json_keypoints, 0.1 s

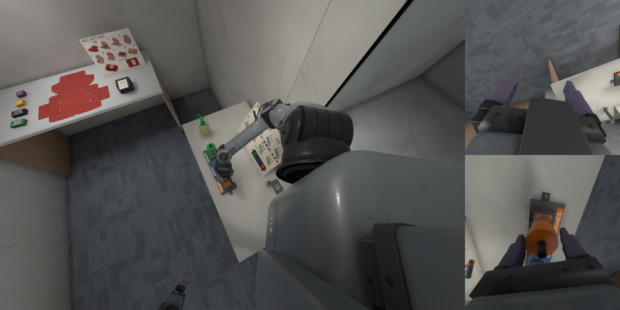R 255 -302 133, 0 0 -100, 57 82 0, 68. L 315 235 314, 0 0 -100, 0 -100 0, 94. Base. Head -80 66. Camera 170 -58 1072, 7 -40 -91, -98 -18 0
{"right": {"points": [255.6, -302.1, 253.3, 230.0, -337.8, 133.3, 280.4, -265.8, 133.3]}, "left": {"points": [314.6, 235.3, 434.4, 314.6, 178.3, 314.4, 314.5, 292.3, 314.4]}, "base": [0.0, 0.0, 0.000], "head": [-1.394, 1.153]}

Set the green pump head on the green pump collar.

{"right": {"points": [256.0, -302.6, 282.5, 230.6, -338.7, 162.6, 281.0, -266.8, 162.4]}, "left": {"points": [314.6, 235.0, 434.4, 314.6, 178.0, 314.4, 314.6, 292.0, 314.4]}, "head": [-1.392, 1.153]}
